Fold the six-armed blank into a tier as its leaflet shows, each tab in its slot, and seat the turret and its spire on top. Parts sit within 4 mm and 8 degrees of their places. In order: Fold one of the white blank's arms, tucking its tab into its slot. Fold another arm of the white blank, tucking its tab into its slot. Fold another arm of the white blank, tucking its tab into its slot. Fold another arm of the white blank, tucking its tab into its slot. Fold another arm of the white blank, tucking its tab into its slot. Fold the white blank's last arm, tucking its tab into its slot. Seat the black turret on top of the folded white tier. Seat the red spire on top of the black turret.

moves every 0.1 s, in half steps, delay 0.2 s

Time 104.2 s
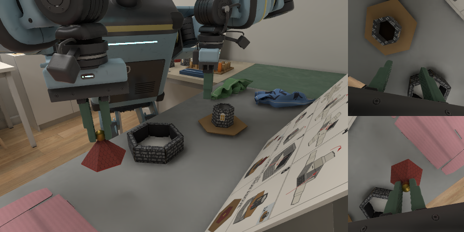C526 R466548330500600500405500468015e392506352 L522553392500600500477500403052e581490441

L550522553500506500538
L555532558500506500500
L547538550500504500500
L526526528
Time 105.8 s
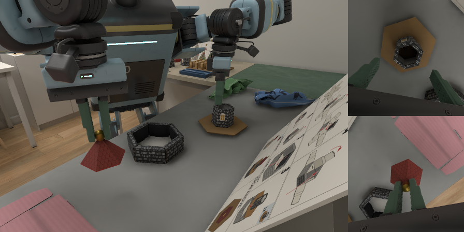C526 R465548330500600500405500468015e392506352 L534560404500600500473500404096e590498457

L515530498500500500490e503508505
L526560495
L520570495
L507564498
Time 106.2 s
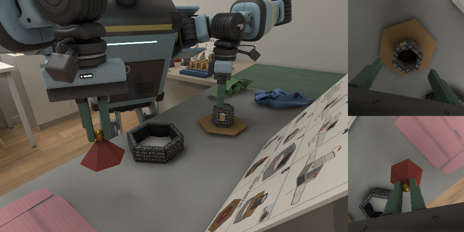C526 R465548330500600500405500468015e392506352 L536565404500600500473500404086e591498457

L500540500
hold
hold
L500500500500500500463
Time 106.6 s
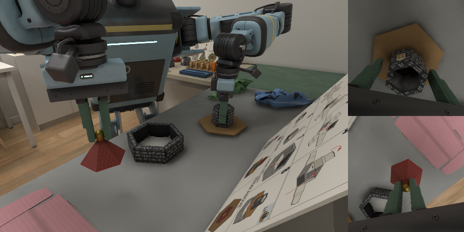C526 R465548330500600500405500468015e392506352 L538576403500600500473500404086e592504457

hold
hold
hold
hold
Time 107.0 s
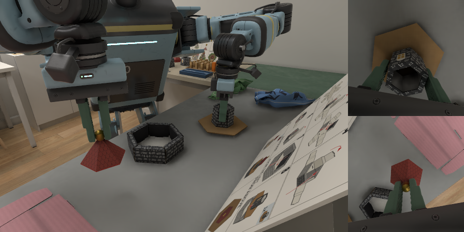C526 R465548330500600500405500468015e392506352 L538576403500600500473500404060e592504457

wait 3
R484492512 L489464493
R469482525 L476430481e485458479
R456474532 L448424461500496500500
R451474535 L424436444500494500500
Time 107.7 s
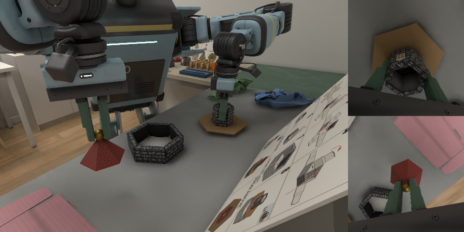C526 R464548331500600500405500468015e391506353 L537573403500600500473500404059e591503456

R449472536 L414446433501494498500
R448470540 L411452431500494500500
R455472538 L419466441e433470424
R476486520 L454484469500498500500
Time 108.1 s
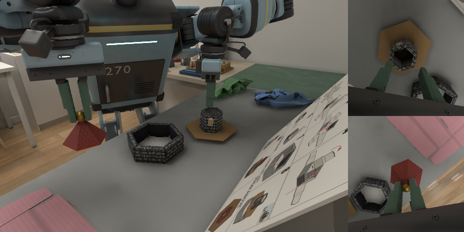C526 R454542338500600500405500468015e379504354 L522558391501600500477500403049e581493440

R495496505
hold
L505502505500500500540
L524508527500500500540
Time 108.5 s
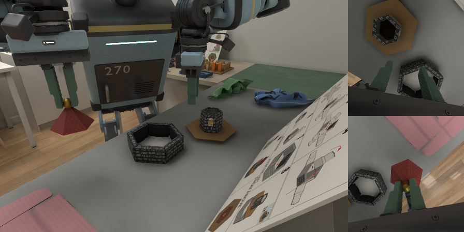C526 R447538343500600500405500468015e373502356 L511553383501600501479501402049e572489430

L550518551499500502539
L559532559
L549538550
L526524528500502500500
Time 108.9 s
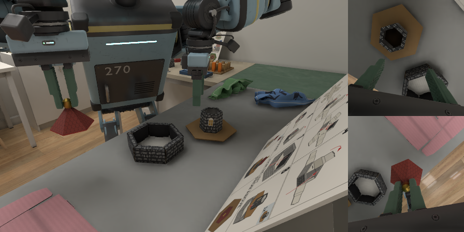C526 R447538343500600500405500468015e373502356 L517555389500600501479501402086e578491436

hold
hold
hold
L514532495500500500490e504512501
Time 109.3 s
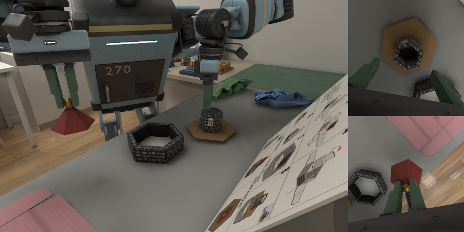C526 R448538343500600500405500468015e373502356 L524560396500600500478500402096e584495444

L525564492e510530503
L518576495e507538496
L507570498e503534490
L500542500e502520494
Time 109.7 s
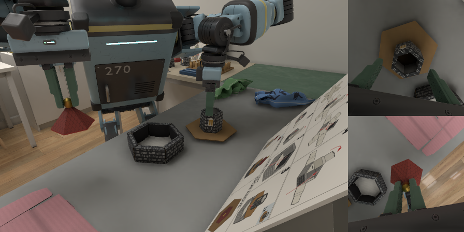C526 R448538343500600500405500468015e373502356 L525565396500600500478500402086e585498444

Le499502498
hold
L500498500500500500461
hold
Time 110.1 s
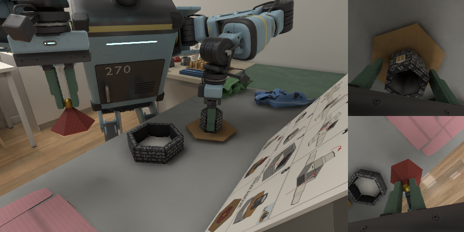C526 R448538343500600500405500468015e374503356 L527577395500600500478500402086e585503442

hold
hold
hold
hold
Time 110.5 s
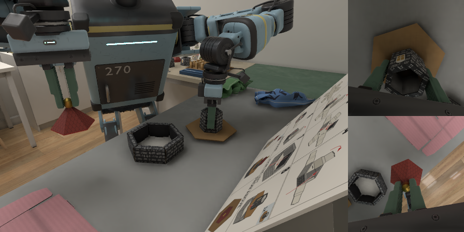C526 R448538343500600500405500468015e374502356 L527577395500600500478500402060e585502442

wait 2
L500490500
L500476500
L500462500
L500454500
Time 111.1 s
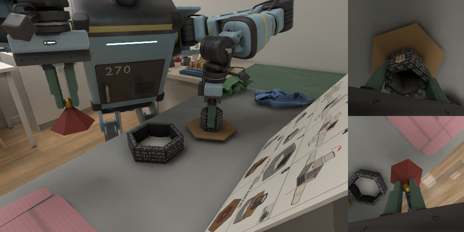C526 R448538343500600500405500468015e374502356 L527576395500600500478500402059e585502443

L500452500
L500454500
L500472500
hold
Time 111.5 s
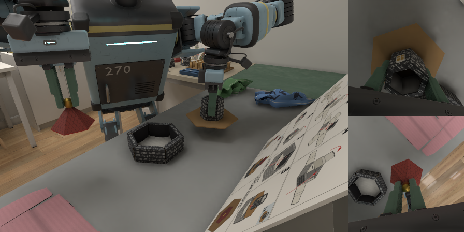C526 R448538343500600500405500468015e374502356 L527566395500600500478500402059e585498445

hold
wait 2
L478498496500498500500
L455494492e473484462
L437492489500498500500e464478451
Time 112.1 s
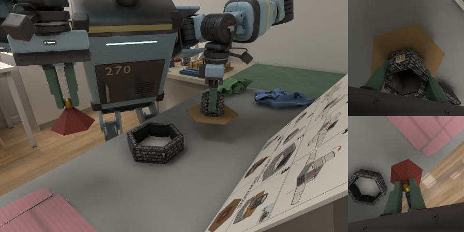C526 R448538343500600500405500468015e374502356 L527563395500600500478500402059e585497445

L429492487500496500500
L425494486500496500500
L423496487499496502500
L421498487499496502500
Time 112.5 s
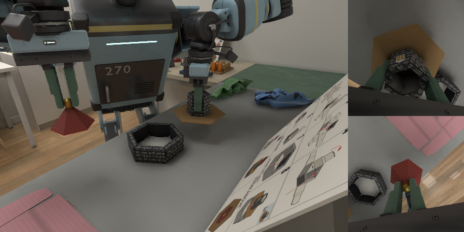C526 R448538343500600500405500468015e374502356 L514562393500600501481501402059e578493435

L421500487500496500500
L423502487500496500500e439490450
L425504486499496502500e439490457
L437502489499496502500
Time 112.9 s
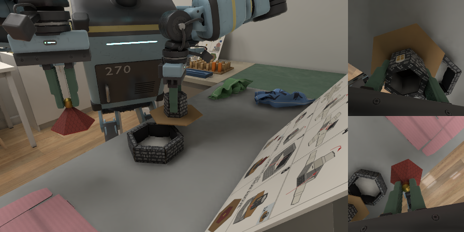C526 R448538343500600500405500468015e374502356 L497561390500600501484501401059e565492422

L452502493
L472502495
hold
hold
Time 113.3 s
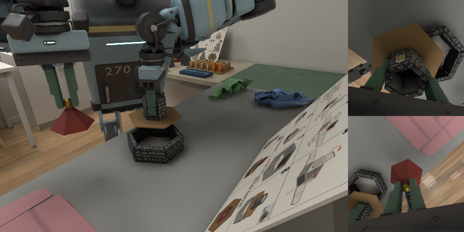C526 R448538343500600500405500468015e374502356 L483562388499600501486501401059e554490414

hold
L505502483
L508506461500498500500
L512508449
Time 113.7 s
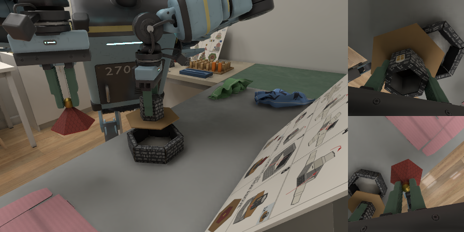C526 R448538343500600500405500468015e374502356 L481562387499600501486500401059e553490413

L513506445
L511506453
L507506465500498500500
L505510481
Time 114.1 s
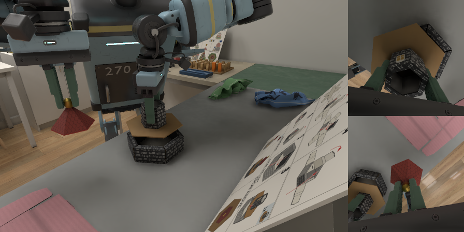C526 R448538343500600500405500468015e374502356 L484564377499600501487501401059e552494412

L502518494
L500522500
L500520500e497504497
L500512500
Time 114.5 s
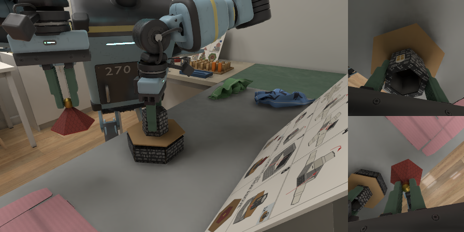C526 R448538343500600500405500468015e374502356 L485566372499600501488501401059e551496410

L499510502
hold
hold
L500510500500500500527
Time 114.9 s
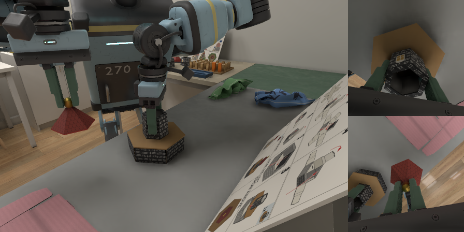C526 R448538343500600500405500468015e374502356 L485568372499600501488500401059e551496410

hold
hold
hold
L499492502
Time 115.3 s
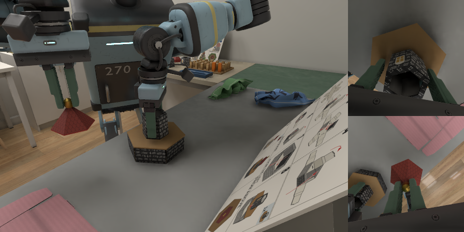C526 R448538343500600500405500468015e373502356 L485569372499600501488501401084e551497410

L500460500
L505426497500504500500
L529412491500518500500
R503500503 L556416484500536500500e531466531
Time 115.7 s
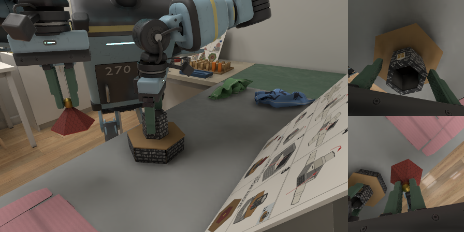C526 R448538343500600500405500468015e373502356 L485563372499600500487500401086e551495411

R521500516500494500500 L579442478500550500500
R539498531500486500500 L590470472501558498500
R556496544500482500500 L597484470501560498500
R563496550500480500500 L597488472500560500500
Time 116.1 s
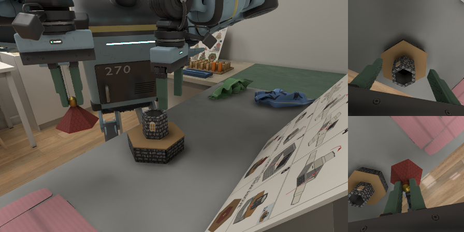C526 R450538346500600500406500465015e375502356 L498548368499600501458500409086e557489417

R566496553500478500500 L595488472498562499500
R568498554500478500500e565486497 L593488471499562498500e529510522
R568498554500478500500 L588490474501556498500e522506518
R566498553501478498500 L575490477498548499500e517508513
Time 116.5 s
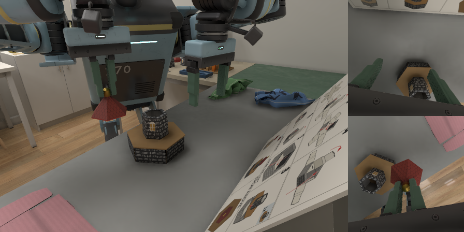C526 R463537355500600500412499453015e387501354 L517545363499600500426500433086e567494422

R566500553502478499500 L545494487498530499500e510502509
R565504553502480501500 Le502502501
R549514542500484500500
R530522527501490498500
